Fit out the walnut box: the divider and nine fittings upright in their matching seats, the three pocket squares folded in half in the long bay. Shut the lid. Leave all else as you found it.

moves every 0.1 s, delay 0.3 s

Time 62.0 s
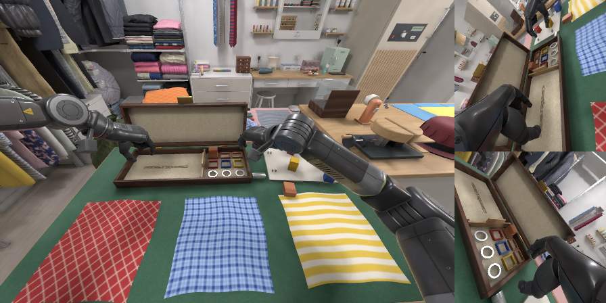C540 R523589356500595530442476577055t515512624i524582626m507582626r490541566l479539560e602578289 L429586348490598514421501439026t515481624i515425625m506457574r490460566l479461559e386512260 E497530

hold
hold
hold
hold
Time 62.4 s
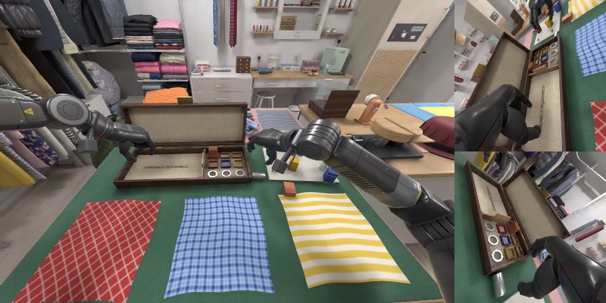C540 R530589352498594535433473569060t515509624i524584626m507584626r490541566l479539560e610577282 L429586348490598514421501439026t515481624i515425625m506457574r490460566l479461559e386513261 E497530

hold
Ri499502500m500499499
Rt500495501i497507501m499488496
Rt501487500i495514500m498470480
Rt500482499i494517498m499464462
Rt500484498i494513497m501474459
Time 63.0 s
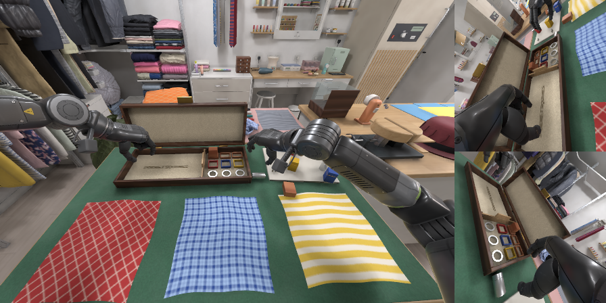C540 R530589352498594534433473570060t515509624i524584626m507584625r490541566l479539560e610577282 L429586348490598514421501439026t515481624i515425625m506457574r490460566l479461559e386512260 E497530

Ri496508498
hold
Rm500499494
hold
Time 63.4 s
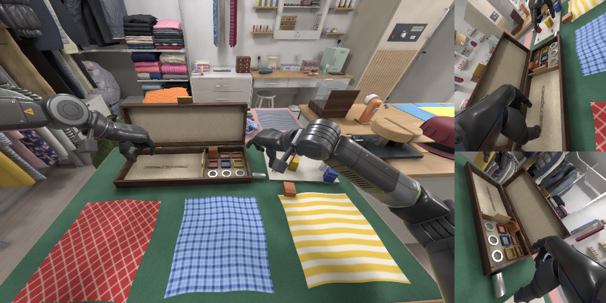C540 R530589352498594534433473570068t515491624i517602625m505546589r490541566l479539560e610577282 L429586348490598514421501439026t515481624i515425625m506457574r490460566l479461559e386512260 E497530

R503500496501498499500t501502501i500498501
R506502492503496496500t501507502i500493502m500500497r500500499l500500499
R511504487505494494500t500504501i500496501m500500499r500500501l501500500
R513506483507492492500t500506502i500495502r500499500
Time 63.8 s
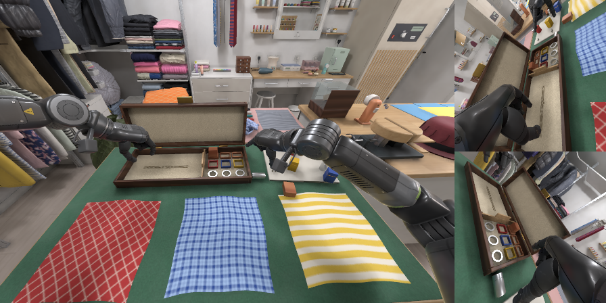C540 R530589352498594534433473570072t515488623i515606624m506543575r490541566l479539560e610577282 L429586348490598514421501439026t515481624i515425625m506457574r490460566l479461559e386512260 E497530

R516508480508490491500t500501500i500497500m500500501r500500501l500500501
R517509478508489490500i500497501
R518509478508489490500t500504501i500494501m500500499r500500499l500500499
R518509478508489490500t500503500i500497500m500500501r501500500l501500500
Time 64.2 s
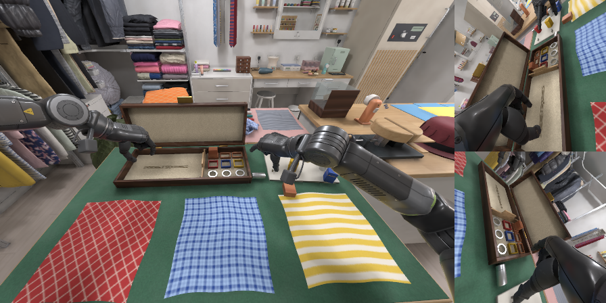C540 R534590348503591540426475562064t515493624i515600625m506543574r490540566l479539559e615577277 L429586348490598514421501439026t515481624i515425625m506457574r490460566l479461559e386512260 E497530

R518509478508489490500t500507499m500500501r501500500
R518509478509488490500t500506499i500500499m500500501r500500501
R518510478509488490500t500508499i500498499r499500500
R518510478508489490500t499504500i499497500
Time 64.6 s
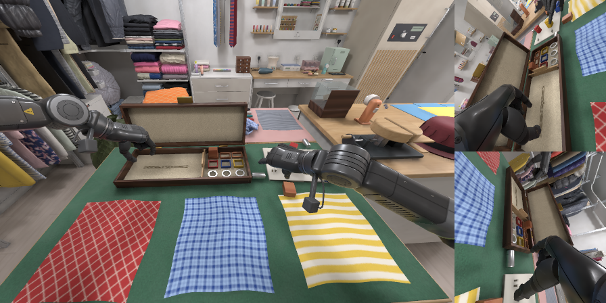C540 R541594339508585552414480547057t515497626i515594627m506543574r490540566l479539559e624575266 L429586348490598514421501439026t515481624i515425625m506457574r490460566l479461559e386513261 E497530

R518509478508489490500t499505500i499495500
R518509479508489490500t500505500i500495500
R516513484507491491500i500491500
R512519495505493494500t500504500i500496500
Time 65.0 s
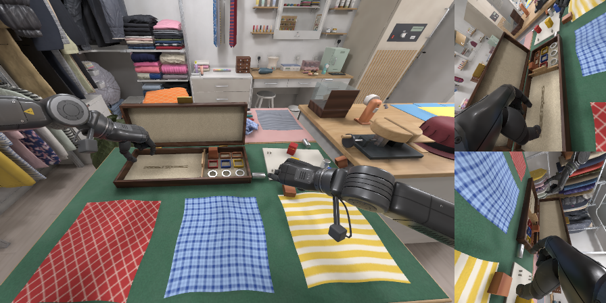C540 R549598331511576564405489529048t515505624i515592625m506543575r490540566l479539560e631569252 L429586348490598514421501439026t515481624i515425625m506457574r490460566l479461559e386513261 E497530

R508523505503496497500t500504500i500495500
R505524511t500502500m500500499
R502520511t500507500i500493500m500500497r500500498l500500498
R500514508t500499500i500499500m500500499r501500500l499500500
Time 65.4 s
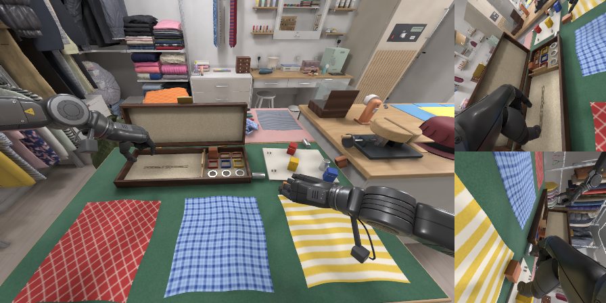C540 R555604325510568573401499515039t515510624i515584626m506543575r490540566l479539560e635563241 L429586348490598514421501439026t515481624i515425625m506457574r490460566l479461559e386513261 E497530

R500507505t500505500i500495500r500500499l500500499
Rt500498500i500502500m500500502r500500501l500500501
Rm500500501
hold
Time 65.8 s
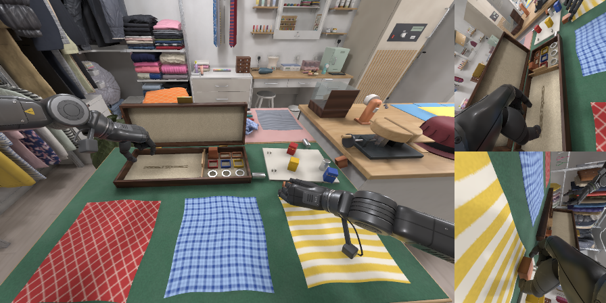C540 R556613330510567574401499514032t515515624i515579626m506543573r490540565l479539559e634567243 L429586348490598514421500439026t515481624i515425625m506457574r490460566l479461559e386513261 E497530

hold
hold
hold
hold
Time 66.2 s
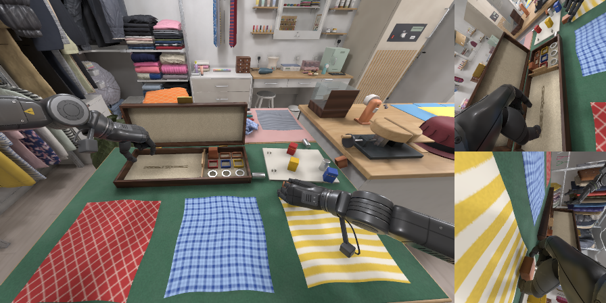C540 R556614330510567574401499514034t515513624i515581626m506543574r490540566l478539560e634567244 L429586348490598514421501439026t515481624i515425625m506457574r490460566l479461559e386513261 E497530

R499499500
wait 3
Rt500505500i500495500
hold
Rt500505500i500495500
Rt500504500i500494500
Rt500504500i500494500
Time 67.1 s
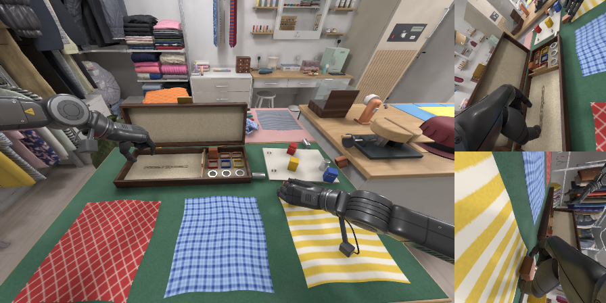C540 R556614330510567574401499514033t515514624i515580626m506543574r490540566l478539560e634567244 L429586348490598514421500439026t515481624i515425625m506457574r490460566l479461559e386513261 E497530

Rt500504500i500494500
Rt500504500i500494500
Rt500502499i500496499
Rt500509498i501491497m500500498r500500498l501500498
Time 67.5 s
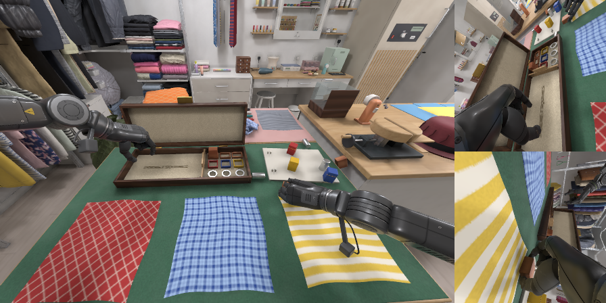C540 R556614330510567574401499514023t515520624i515573626m506543574r490540566l478539560e634567244 L429586348490598514421501439026t515481624i515425625m506457574r490460566l479461559e386513261 E497530

Rt501515497i502485496m500500497r500500497
Rt501518496i502484496m500500497l501500497
Ri502484496m500500497r500500497
Rm500500497r500500497l501500497
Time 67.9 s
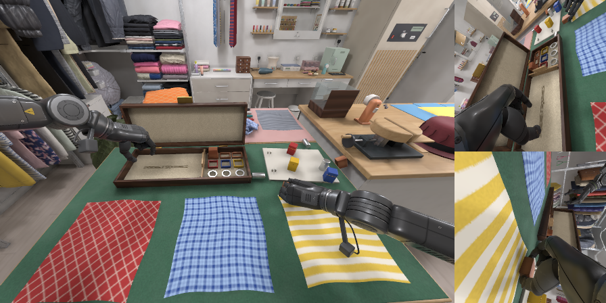C540 R556614330510567574401499514021t515521624i515569625m506543573r490540565l479539559e634567244 L429586348490598514421501439026t515481624i515425625m506457574r490460566l479461559e386513261 E497530

Rm500500497r500500497
Rm500500497r500500497l500500498
R500498499m500500497r500501497l500500498
R500493499
R500486499t502517496m500500497r500501498l500501498
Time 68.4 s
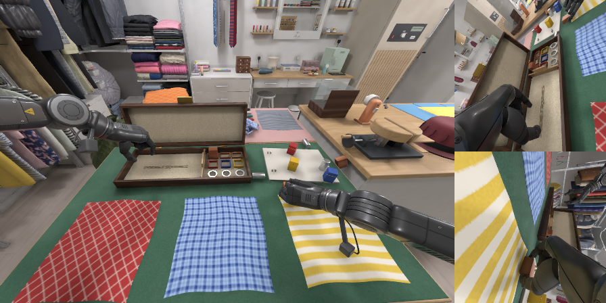C540 R556614330510567574401499514020t515522624i515569625m506543568r490540561l479539555e634567244 L429586348490598514421501439026t515481624i515425625m506457574r490460566l479461559e386513261 E497530

R499477499
R499471499
R498469501499503501500m500501499r499501499l500501499
R497471505497506503500
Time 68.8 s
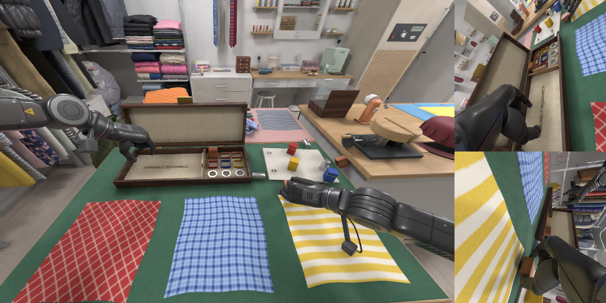C540 R556610330510567574401499514020t515522624i515569625m506543565r490541558l479540552e634567244 L429586348490598514421500439026t515481624i515425625m506457574r490460566l479461559e386513261 E497530

R494478509495510506500e496502516
R493486512494513507500t501517496m500501499r500501499l500501499e493507521
R492490513494515508500
R493492513494516508500
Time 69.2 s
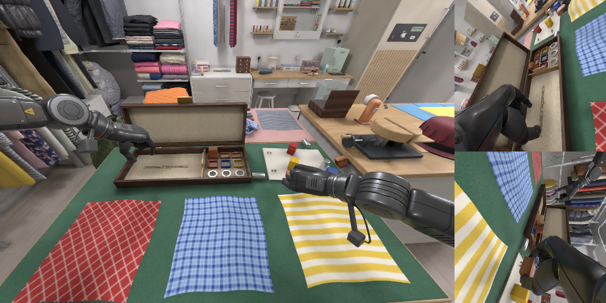C540 R556598332512569571402497520020t515522624i515569625m506544563r490542557l478541551e634565245 L429586348490598514421501439026t515481624i515425625m506457574r490460566l479461559e386513261 E497530

R493491512494516508500
R493491512493515508500
R493491513493515509500
R493491513494515508500
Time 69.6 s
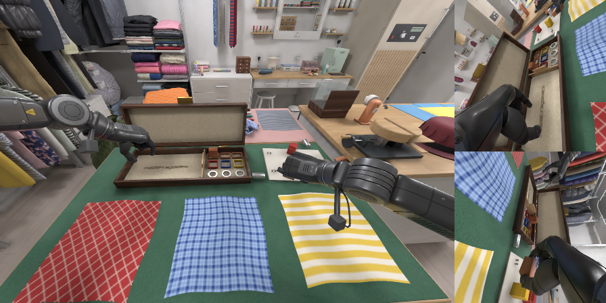C540 R553595337518577561410489541021t515522624i515569625m506545562r490542556l478542551e631569254 L429586348490598514421500439026t515481624i515425625m506457574r490460566l479461559e386513261 E497530

R493492513494515508500
R493491513494515508500
R493491513494515508500
R493491513494515508500
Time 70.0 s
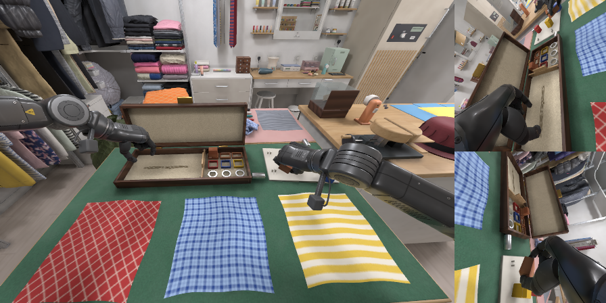C540 R550592342520585548423483561021t515522624i515569625m506545562r490542556l478542551e625573264 L429586348490598514421500439026t515481624i515425625m506457574r490460566l479461559e386513261 E497530

R493492513493515508500
R494492513493515508500
R494492512494515508500
R494491512494515508500e483496519
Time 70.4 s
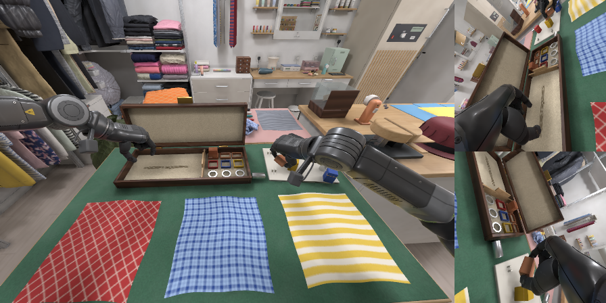C540 R547590348518592536440482578021t515522624i515569625m506545562r490542556l478542551e618575274 L429586348490598514421500439026t515481624i515425625m506457574r490460566l479461559e386513261 E497530

R494491513494515508500
R494492513494515508500
R494492513493515508500
R495492513493515508500
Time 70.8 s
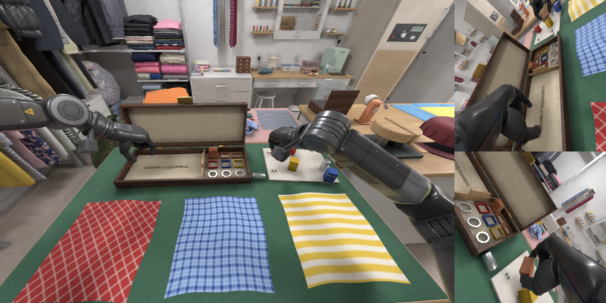C540 R545587353513596523461484591021t515522624i515569625m506545562r490542556l478542551e611575282 L429586348490598514421501439026t515481624i515425625m506457574r490460566l479461559e386512260 E497530

R494492513494515508500
R494493512495515507500
R492495510498516506500
R490497509501517505500
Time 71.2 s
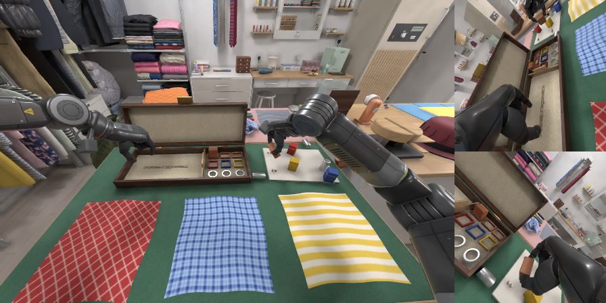C540 R542584358505599511484490598021t515522624i515569625m506545562r490542556l478542551e604573289 L429586348490598514421501439026t515481624i515425625m506457574r490460566l479461559e386512260 E497530

R488500508503517504500
R487501508504517504500
R486502507504518503500
R487502507504518503500
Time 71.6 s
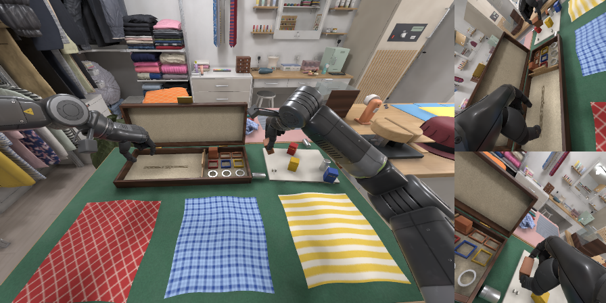C540 R538583363498600508508492599021t515522624i515569625m506545562r490542556l478542551e596572294 L429586348490598514421501439026t515481624i515425625m506457574r490460566l479461559e386512260 E497530

R487501507505518503500e479499509
R487501507504517504500
R487500507504517504500
R487501507504518503500
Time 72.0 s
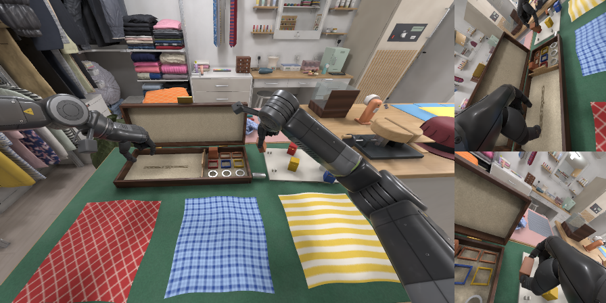C540 R532584367496599514534488593021t515522624i515569625m506545562r490542556l478542551e588574298 L429586348490598514421501439026t515481624i515425625m506457574r490460566l479461559e386512260 E497530

R486501507504518503500
R486501507504518503500
R487502507504517503500
R487502507504517503500e474492506
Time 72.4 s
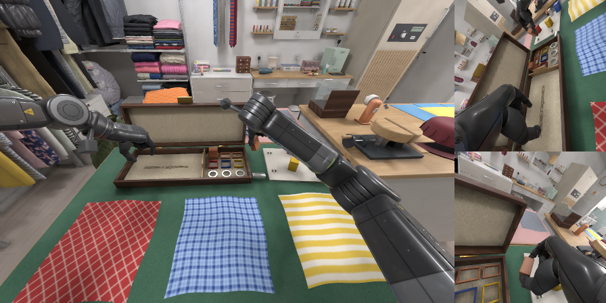C540 R526585371496598521557485581021t515522624i515569625m506545562r490542556l478542551e578573302 L429586348490598514421501439026t515481624i515425625m506457574r490460566l479461559e386512260 E497530

R487502507505517504500e476488506
R489501507506517504500e476491504
R491503505507516505500
R494503503508515507500
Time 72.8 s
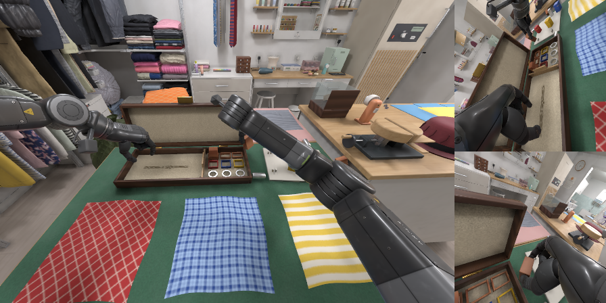C540 R520586374497596528576484563021t515522624i515569625m506545562r490542556l478542551e566572305 L430586348490598514421501439026t515481624i515425625m506457574r490460566l479461559e387512260 E497530

R496505501509514508500
R497505501510513508500
R496507500511513507500
R496506500511513507500
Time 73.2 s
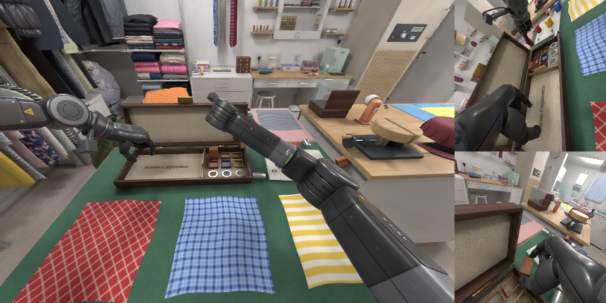C540 R517587377497592538590486542021t515522624i515569625m506545562r490542556l478542551e558571306 L430586348490598514421501439026t515481624i515425625m506457574r490460566l479461559e387512260 E497530

R496506500511513508500
R497506501511513508500
R497508501510512507500
R498509501509510506500
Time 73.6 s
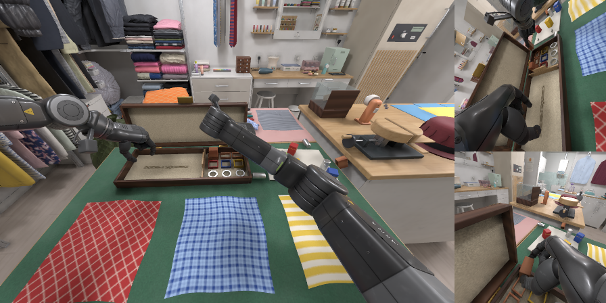C540 R515590378496585553597491522021t515522624i515569625m506545562r490542556l478542551e554576305 L430586348490598514421501439026t515481624i515425625m506457574r490460566l479461559e387512260 E497530

R499515500506507504500
R500521499e498510497
R500519499e500507498
R501513499
